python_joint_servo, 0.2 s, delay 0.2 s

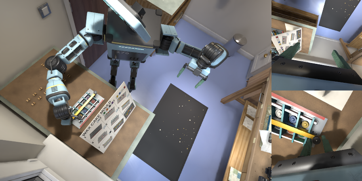R joints 92 44 -67 71 -105 94 -70, 589 -366 927, 0 1 -100, 100 7 0, 34. L joints 126 62 -54 109 -72 115 -156, 402 325 1279, 29 -17 -94, 51 86 0, 110. Torso joints 454. Base. Camera 799 -103 1974, -40 16 -90, -1 98 18
right.servo_j([1.606, 0.772, -1.173, 1.240, -1.834, 1.641, -1.226])
right.gripper.move(0.034)
left.servo_j([2.201, 1.082, -0.937, 1.894, -1.249, 2.016, -2.723])
left.gripper.move(0.110)
torso.move(0.454)
base.move(0.000, 0.000, 0.000)

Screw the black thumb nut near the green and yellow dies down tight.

right.servo_j([1.634, 0.778, -1.225, 1.234, -1.800, 1.619, -2.095])
